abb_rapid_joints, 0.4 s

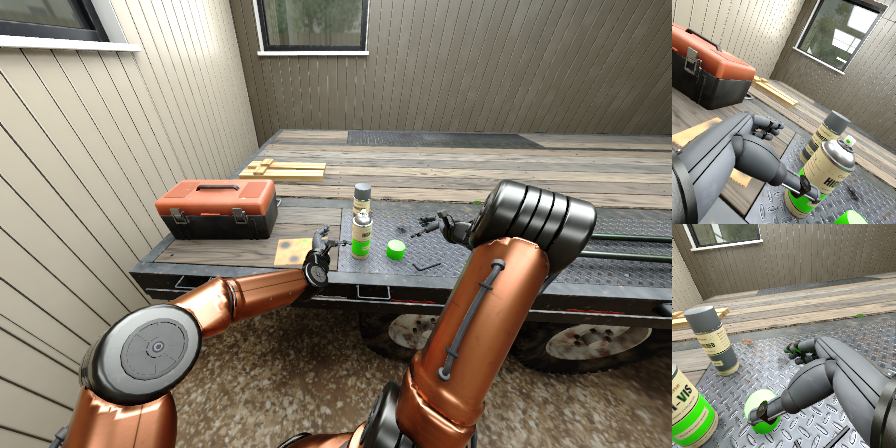R joints 73 13 -3 102 -89 -42 120, 312 -651 970, 77 27 -57, 32 -95 -1, 81, tips 13 -10 103, 18 89 104, 3 89 105, -11 90 102. L joints -32 70 29 84 12 -37 34, 448 -417 980, 1 -98 -20, -100 -1 0, 81, tips 12 11 103, 18 -89 104, 3 -89 105, -11 -90 102. Torso joints 14. Camera 46 -58 1418, 61 -53 -59, -66 -75 0
T_ROB_R: MoveAbsJ [73.0,13.2,-3.4,102.3,-88.5,-42.5,119.8], vmax, fine, tool0;
T_ROB_R: g_MoveTo 80.6;
T_ROB_R: Set_thumb [12.8,-10.1,103.0];
T_ROB_R: Set_index [17.9,89.3,104.2];
T_ROB_R: Set_middle [3.3,89.5,105.1];
T_ROB_R: Set_ring [-10.6,89.5,102.3];
T_ROB_L: MoveAbsJ [-32.4,69.8,28.7,83.6,11.9,-37.2,33.5], vmax, fine, tool0;
T_ROB_L: g_MoveTo 80.6;
T_ROB_L: Set_thumb [12.3,11.1,103.0];
T_ROB_L: Set_index [17.8,-89.3,104.2];
T_ROB_L: Set_middle [3.2,-89.4,105.2];
T_ROB_L: Set_ring [-10.8,-89.8,101.9];
Set_torso [13.6];

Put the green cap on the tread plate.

Stop;
